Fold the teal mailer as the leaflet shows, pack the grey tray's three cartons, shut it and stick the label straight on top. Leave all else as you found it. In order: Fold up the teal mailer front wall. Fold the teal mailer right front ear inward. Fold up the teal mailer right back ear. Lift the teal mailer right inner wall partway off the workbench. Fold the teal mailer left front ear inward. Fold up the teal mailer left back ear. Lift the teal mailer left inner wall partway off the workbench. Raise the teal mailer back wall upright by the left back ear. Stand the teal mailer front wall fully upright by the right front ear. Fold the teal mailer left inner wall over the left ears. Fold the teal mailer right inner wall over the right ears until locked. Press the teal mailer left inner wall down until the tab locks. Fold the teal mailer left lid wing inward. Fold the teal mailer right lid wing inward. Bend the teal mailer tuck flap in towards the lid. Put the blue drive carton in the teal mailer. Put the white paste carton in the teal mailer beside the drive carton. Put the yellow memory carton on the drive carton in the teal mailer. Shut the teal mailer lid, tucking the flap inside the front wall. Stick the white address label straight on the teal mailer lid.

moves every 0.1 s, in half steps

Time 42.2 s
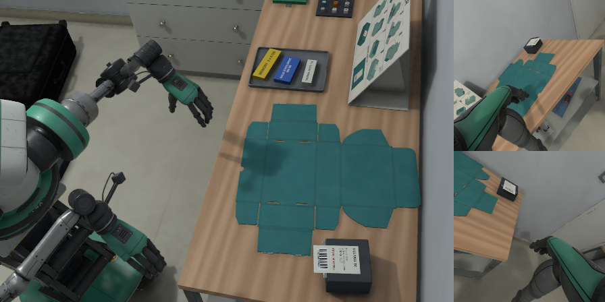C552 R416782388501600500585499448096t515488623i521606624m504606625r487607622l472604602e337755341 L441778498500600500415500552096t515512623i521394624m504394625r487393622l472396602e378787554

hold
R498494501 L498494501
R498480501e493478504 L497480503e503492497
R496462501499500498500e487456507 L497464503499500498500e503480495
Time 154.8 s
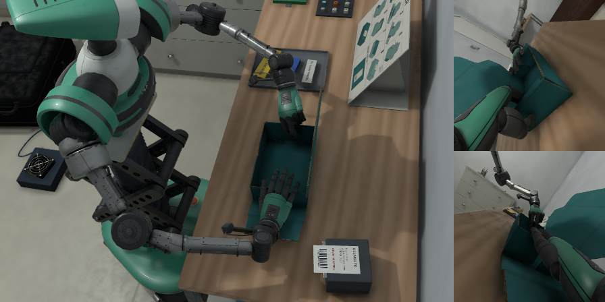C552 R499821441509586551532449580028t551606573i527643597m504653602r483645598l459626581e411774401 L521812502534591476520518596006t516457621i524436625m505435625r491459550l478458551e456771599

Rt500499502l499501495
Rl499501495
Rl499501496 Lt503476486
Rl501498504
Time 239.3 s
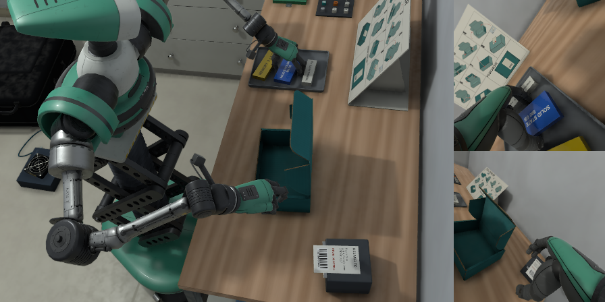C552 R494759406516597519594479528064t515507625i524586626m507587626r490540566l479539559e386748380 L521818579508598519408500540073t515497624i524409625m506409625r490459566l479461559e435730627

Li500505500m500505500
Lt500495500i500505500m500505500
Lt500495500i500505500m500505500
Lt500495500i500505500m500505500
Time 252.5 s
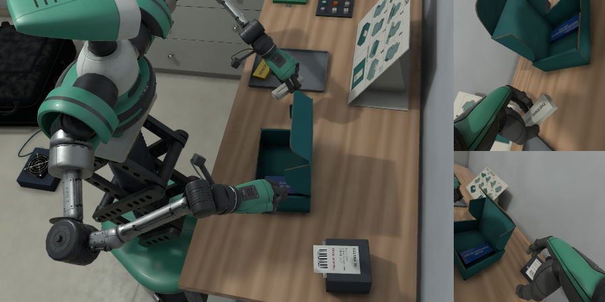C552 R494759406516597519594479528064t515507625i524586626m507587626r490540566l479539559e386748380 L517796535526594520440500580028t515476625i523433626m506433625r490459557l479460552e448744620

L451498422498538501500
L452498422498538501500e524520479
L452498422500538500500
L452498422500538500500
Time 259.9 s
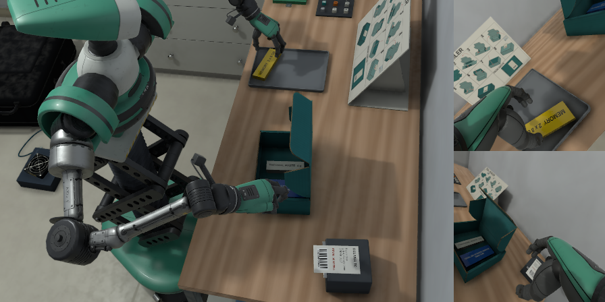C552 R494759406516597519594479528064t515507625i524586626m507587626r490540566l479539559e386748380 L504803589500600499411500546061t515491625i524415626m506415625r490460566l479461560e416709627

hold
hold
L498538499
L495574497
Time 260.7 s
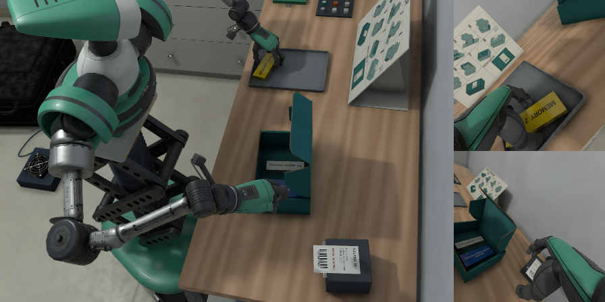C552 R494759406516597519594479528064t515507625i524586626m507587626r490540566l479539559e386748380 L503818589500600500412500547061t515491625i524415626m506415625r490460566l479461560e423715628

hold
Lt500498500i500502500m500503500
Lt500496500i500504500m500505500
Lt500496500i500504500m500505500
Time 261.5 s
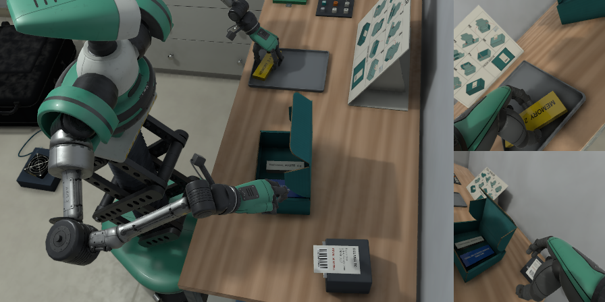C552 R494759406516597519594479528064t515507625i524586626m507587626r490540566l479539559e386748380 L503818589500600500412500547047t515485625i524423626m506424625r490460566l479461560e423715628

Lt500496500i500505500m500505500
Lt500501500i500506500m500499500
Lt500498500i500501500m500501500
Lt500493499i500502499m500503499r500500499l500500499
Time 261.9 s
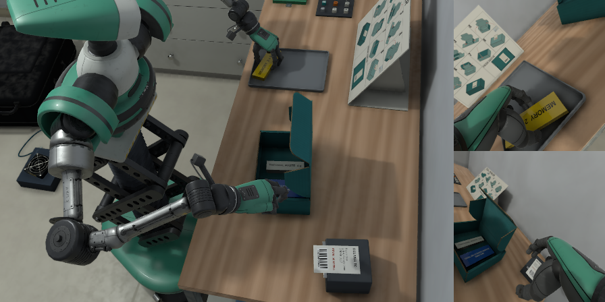C552 R494759406516597519594479528064t515507625i524586626m507587626r490540566l479539559e386748380 L503818589500600500412500547045t515486625i524427626m506425625r490460566l479461560e423715628

Lt501487498i500503499m500506499r500500497l501500497
L500492500t501487498i499505499m500506498
L502454499t501487498i499507499m500507498r500500497l501499497
L500412494r500500497l501500497
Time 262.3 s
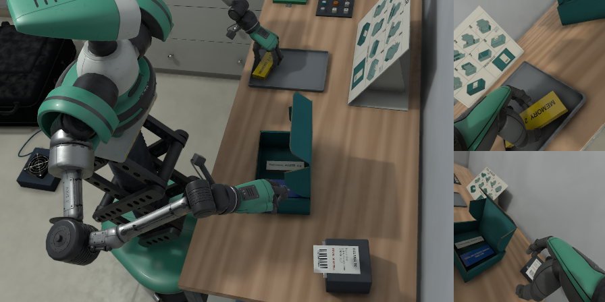C552 R494759406516597519594479528064t515507625i524586626m507587626r490540566l479539559e386748380 L503815589500600500412500547042t515483624i524426625m506426625r490460563l479460557e422713628

L499398471500498500500r500500497l500500498
L494412446500494500500r500500497l500500498e473468493
L493442417501490502500e497492497
L494470398501488502500r500499497l500499498e520522505
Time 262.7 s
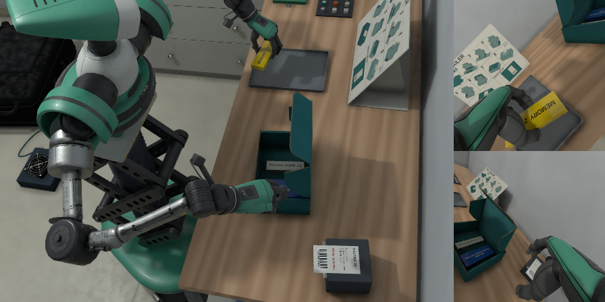C552 R493759406516597519594479528064t515507625i524586626m507587626r490540566l479539559e386748380 L502798582501600500410500544042t515483624i524426625m507426625r490460560l479460554e416707626

L493488388501488502500
L495490386498486501500
L495494386498486499500r499499498l500499498
L495494388499486498500
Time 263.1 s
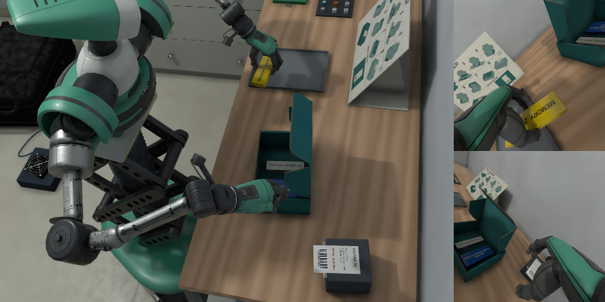C552 R494759406516597519594479528064t515507625i524586626m507587626r490540566l479539559e386748380 L501795559500600500407500536042t515483624i524426625m507426625r490459558l479459553e427719628

L493492388499486498500
L493492388500486500500r500498499
L493492388500486500500
L495494388500486500500e602618417
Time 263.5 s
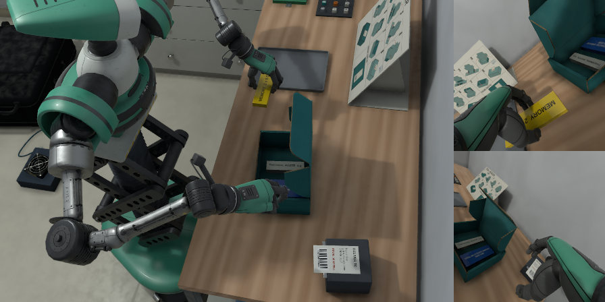C552 R494759406516597519594479528064t515507625i524586626m507587626r490540566l479539559e386748380 L499793532500600500403500525042t515483624i524426625m507426625r490457556l478458551e446743621

L493494386500488500500
L493494386500488500500
L493492386500488500500
L493494394500488500500
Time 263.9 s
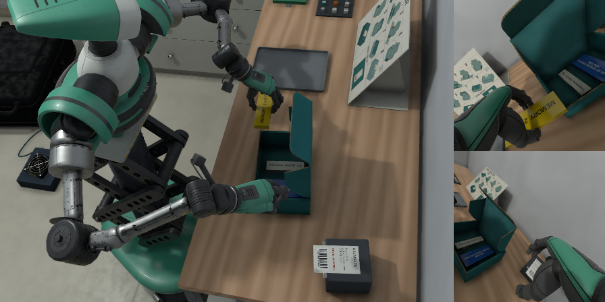C552 R494759406516597519594479528064t515507625i524586626m507587626r490540566l479539559e386748380 L498792509501600500401501516042t515483624i524426625m507426625r490457556l478459551e464761598

L494496431
L497498472
L499498498500500500500
hold
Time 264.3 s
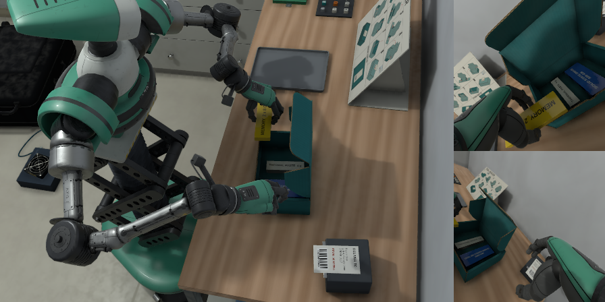C552 R494760406516597519594479528064t515507625i524586626m507587626r490540566l479539559e386748380 L497791500501600500401501513042t515483624i524426625m507426625r490457556l478459551e469765587

hold
L511502464e516500465
L522504428e527506429
L527504408500498500500e529506407
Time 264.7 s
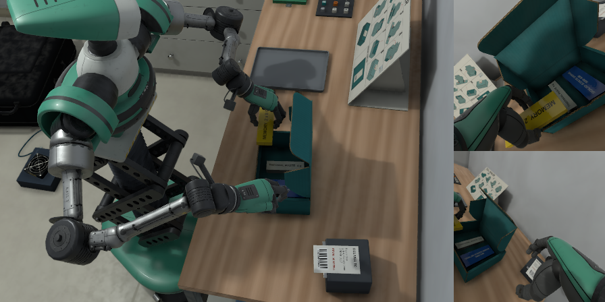C552 R493759406516597519594479528064t515507625i524586626m507587626r490540566l479539559e386748380 L499792493500600500401500513042t515483624i524426625m507426625r490457556l478459551e472766580

L527504408
L527502408498500501500
L528504410
L528506410
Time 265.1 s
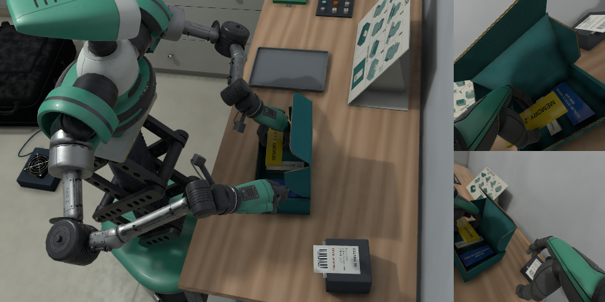C552 R494759406516597519594479528064t515507625i524586626m507587626r490540566l479539559e386748380 L505792474499600500401499513042t515483624i524426625m507426625r490457556l478459551e475766561

L527512414
L519538437
L513566463e491514473
L507584488e488522495
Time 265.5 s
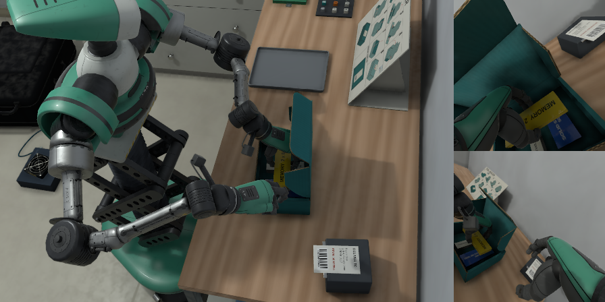C552 R494760406516597519594479528064t515507625i524586626m507587626r490540566l479539559e386748380 L508798461500600501401500513042t515483624i524426625m507426625r490457556l478459551e475767549

L504582499e486526504
L501566502e487522505
L501544502t500491499i500505499m500505499
L498522501t500497500i500502500m500502500
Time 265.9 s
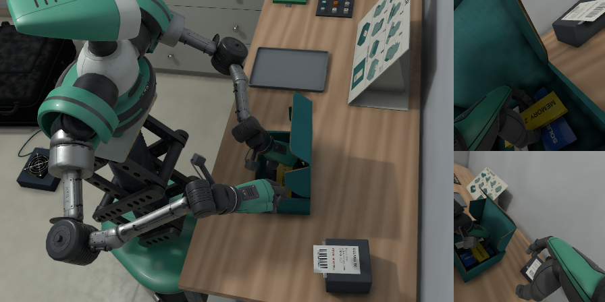C552 R494759406516597519594479528064t515507625i524586626m507587626r490540566l479539559e386748380 L509813460500600500401500513042t515484624i524427625m507427625r490457556l478459551e472771550

Lt500501500i500499500m500499500
Lt500501500i500498500m500498500
Lt500502500i500498500m500498500
Lt500502500i500497500m500498500
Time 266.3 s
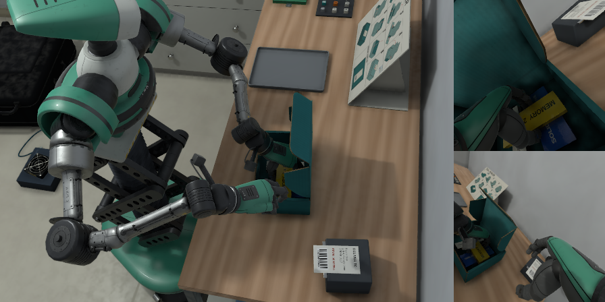C552 R494759406516597519594479528064t515507625i524586626m507587626r490540566l479539559e386748380 L509814460501600500401501513046t515486624i524425625m507424625r490457556l478459551e472771550

Lt500505500i500492500m500493500r500501501l500501501
Lt500506500i500489500m500492500r500501502l501502503
Li500488500r500502506l501502505
Li500490500r500501504
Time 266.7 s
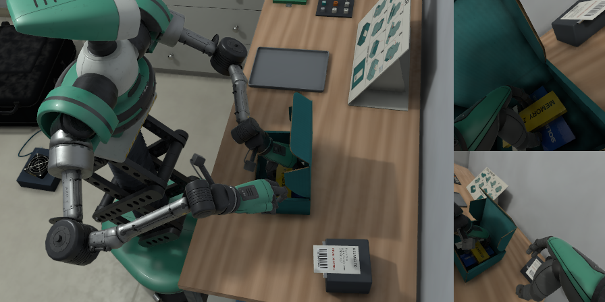C552 R493759406516597519594479528064t515507625i524586626m507587626r490540566l479539559e386748380 L509814460501600499401501513059t515491624i523418625m507417625r490458559l479460554e472771550

Lt500499500i500493500r500501507
Li500495500l500500502
Lr500501503
Li500499500m500501500r500500502l500500503
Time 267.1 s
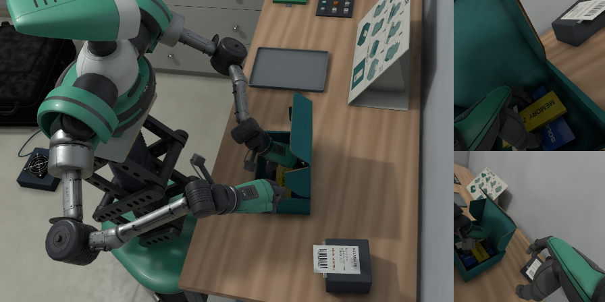C552 R493759406516597519594479528064t515507625i524586626m507587626r490540566l479539559e386748380 L509814460501600499401501513062t515491624i523412625m507416625r490460565l479461557e472771550

Lt501494500i500504501m500503500r499500500
R503498503 L501496502t501489499i500507500m499505499r500500497l500499499
R509488518499506502500 L499458502t501488499i500508500m499505499r500500497l501500497
R516478537497514505500 L493416506t500504500i500502500m500497500r500500501l501500501
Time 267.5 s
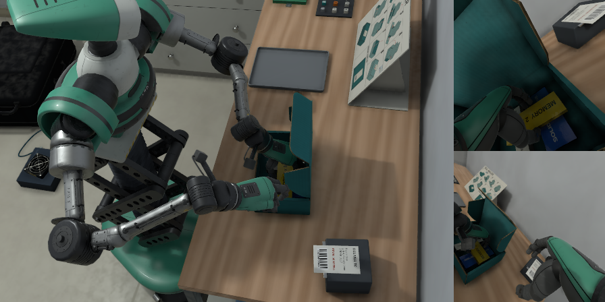C552 R495758408515597518595480525064t515507625i524586626m507587626r490540566l479539559e387748381 L509809460500600500401501513046t516481624i523419625m506421624r490460563l479460557e472771550

R519470549496516507500 L488400524r500500502l500500502
R516472545496516507500 L485420537r500500502l500500502e515476527
R509482527 L491458527r500500501l500500501
L496486509
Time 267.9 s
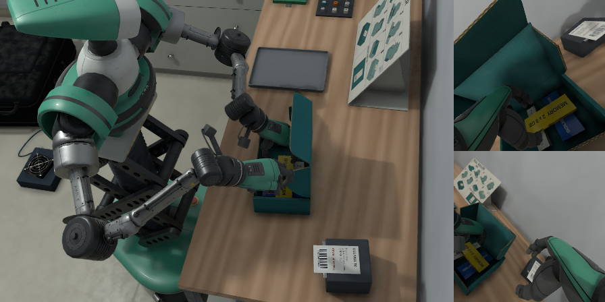C552 R498753415513598515597484517064t515507625i524586626m507587626r490540566l479539559e395748382 L507795466500600499401501513058t515490624i524417625m506416625r490460566l479461559e475766554

R499502498
hold
R500498500 L499498502
R501496504 L497494505
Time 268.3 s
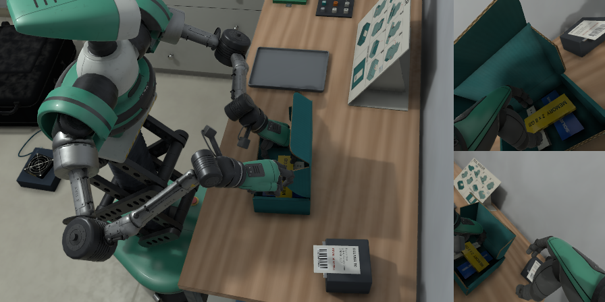C552 R498754415513598515597484517064t515507625i524586626m507587626r490540566l479539559e395748382 L506795466500600500401500513059t515490624i524417625m506416625r490460566l479461559e475766554

R505490513499504502500 L489490528
R514482529497512505500 L480488565
R520474544498516507500 L474488598
R522470552496516507500 L471488611
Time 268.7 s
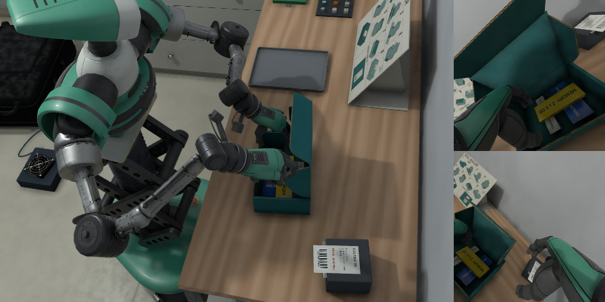C552 R501750421511599513599488510064t515507625i524586626m507587626r490540566l479539559e402748384 L502793480500600499401500513059t515490624i524417625m506416625r490460566l479461559e474767565

R521472550495516505500 L479490609497502503500t500494500i500505500m500505500e478492613
R523476548497516505500 L494496603489506505500t500488500i500511500m500511500e465484627
R525482549498514507500 L515500589481512507500t500488500i500512500m500512500
R528484551498512507500 L534506567474514511500t500489500i500512500m500512500
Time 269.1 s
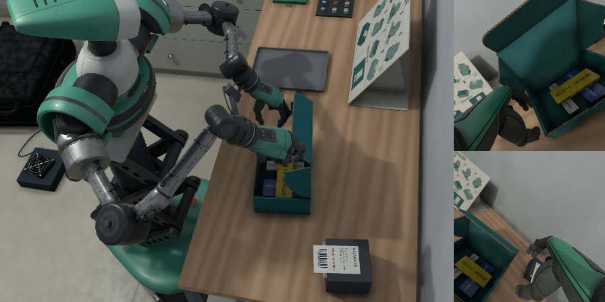C552 R505745431508599510600493499064t515507625i524586626m507587626r490540566l479539559e414745389 L503793499496599490402498519037t515479624i524428626m506427625r490460566l479461559e468765590

R530488550499510504500 L549510545470516512500t500490500i500512500m500511500
R532494550499508504500 L557514528468516511500t500490500i500511500m500511500
R533500547501506504500 L559514522468516511500t500491500i500506500m500505500
R533502547501504504500 L561512519466516511500t500496500i500504500m500504500
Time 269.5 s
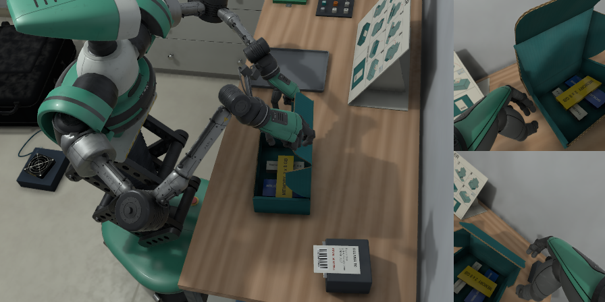C552 R512744441505599510600496494064t515507625i524586626m507587626r490540566l479539559e425743396 L514795504485594469405495531014t515468625i524439626m507438625r490460566l479461559e460761603

R533506547501502504500 L561512519466516511500i500501500m499500500
R533506547501502504500 L561514519466516511500t500497499i500503499m500503499r500500499
R533506547503504503500 L561516519466516511500t500498500i500501500m500502500r500500501
R535506545503504503500 L564518516467514509500t500497499i500502499m500501500r500500499
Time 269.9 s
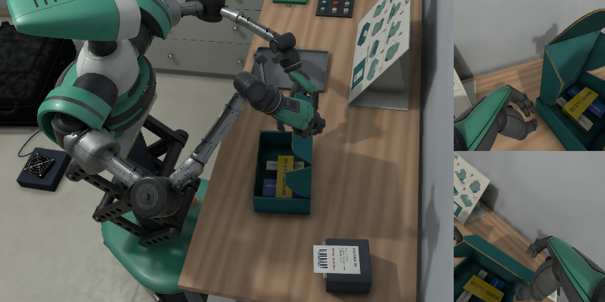C552 R519746451502599511600499491064t515507625i524586626m507587626r490540566l479539559e433742403 L526798507472582450410496544010t516466624i524441625m506441625r490460566l479461559e458762605

R535506545501502504500 L567524505467514509500t500493498i499503499m500502499r500500498l500500498
R535506545501502504500 L573534487470514510500t499501500i500499500m500500501r500499500l501500500
R535506547503504503500 L568544461477512508500m500500501r500500501l500500501
R535506545503504503500e527482540 L557552435488506503500
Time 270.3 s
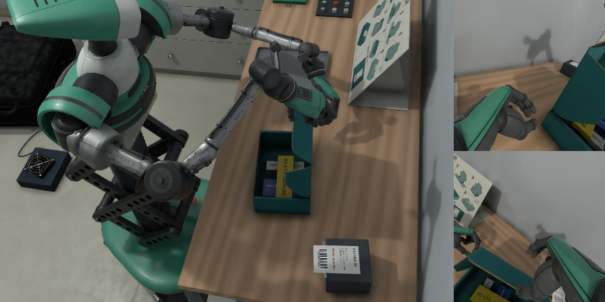C552 R526747461498599513599503489064t515507625i524586626m507587626r490540566l479539559e440740412 L540805502462570439415499552009t515465624i524441625m506441626r490460566l479461559e464770591

R533506545503502503500 L538546416
R533504545501502504500 L515532407
R533506547501502504500 L498520407e518504442
R533504547503504503500 L490512407e513500449
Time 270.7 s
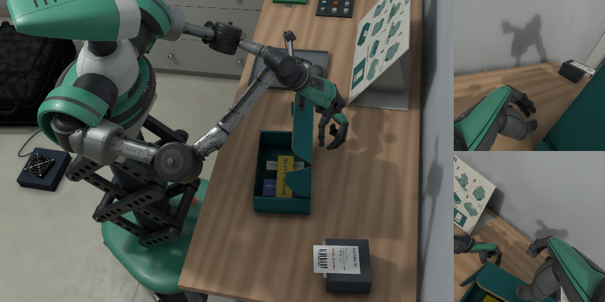C552 R533749470495599514599507488064t515507625i524586626m507587626r490540566l479539559e446736422 L542811483462570439415500553010t515466624i524441625m506441626r490460566l478461560e469772574

R526504537 L491506428500498500500e511500462
R513502517 L494500462e503502481
Le499502496
R498498501
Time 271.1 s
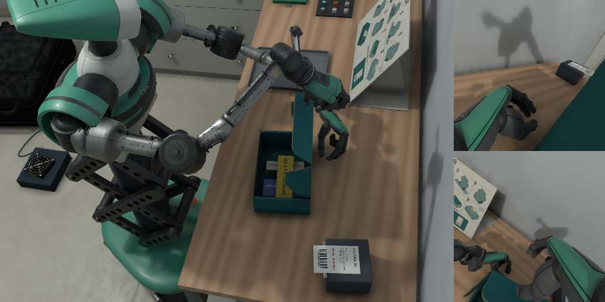C552 R536749474495599515599507487064t515507625i524586626m507587626r490540566l479539559e448734428 L541812476462570439415500552010t515466624i524441625m506441626r490460566l478461560e470773569

hold
hold
hold
R501498502 L501500502
hold
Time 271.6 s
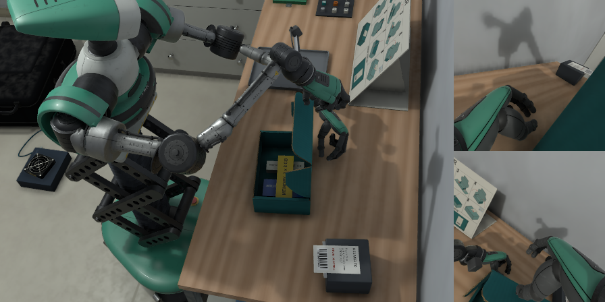C552 R536749474495599515599507487064t515507625i524586626m507587626r490540566l479539559e448734428 L541812476462570439415500552010t515466624i524441625m506441626r490460566l478461560e470773569

hold
hold
R496502501 L505486544
R494506500 L510472584
